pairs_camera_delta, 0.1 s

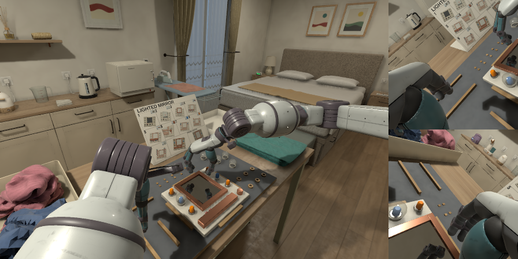R 24 164 800, -5 89 45, -96 -17 23, 51, tips 22 22 153, 33 93 154, 9 94 154. L -155 209 541, -2 90 44, 40 41 -82, 119, tips 21 12 152, 30 -128 154, 6 -128 154. Base. Camera 599, 2 -90 -44

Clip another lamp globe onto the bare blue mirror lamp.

R: position x=+27 y=-16 z=+45 rotation rx=-0.3 ry=+4.2 rz=+1.6 grip=-1 thumb thumb_x=+0 thumb_y=+0 thumb_z=+0 index index_x=+0 index_y=+0 index_z=+0 middle middle_x=+0 middle_y=+0 middle_z=+0 | L: position x=+0 y=+1 z=+0 rotation rx=-0.1 ry=+0.0 rz=+0.0 grip=-1 thumb thumb_x=+1 thumb_y=+0 thumb_z=+0 index index_x=+0 index_y=+0 index_z=+0 | base forward=+0 left=+0 turn_left=+0.0
